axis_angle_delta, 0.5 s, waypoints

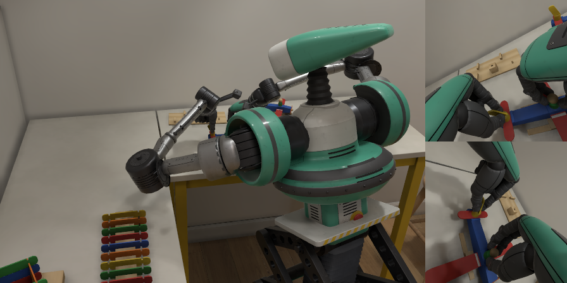R 514 -1 56, 11 -3 -99, 92 38 9, 9, tips 15 34 124, 24 59 125, 6 57 125, -10 43 56, -22 42 50. L 551 86 64, 7 -20 -98, -97 20 -11, 0, tips 14 -37 124, 17 -52 126, 7 -45 62, -10 -43 56, -22 -42 51. Base. Camera -713 762 828, 76 -41 -50, -47 -88 1

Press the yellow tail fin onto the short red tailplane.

right position: 0.0 0.0 0.0; gripper: 2.4; thumb: 0.0 -0.6 0.0; index: 0.0 0.8 0.0; middle: 0.0 1.0 0.0; ring: 0.0 -0.2 1.0; little: 0.1 -0.3 0.9
left position: 0.0 0.0 0.0; gripper: 0.6; thumb: 0.1 0.5 0.0; index: -0.1 -0.9 0.0; middle: 0.0 0.2 0.9; ring: 0.0 0.4 0.9; little: 0.1 0.3 0.7
base: 0.0 0.0 0.0
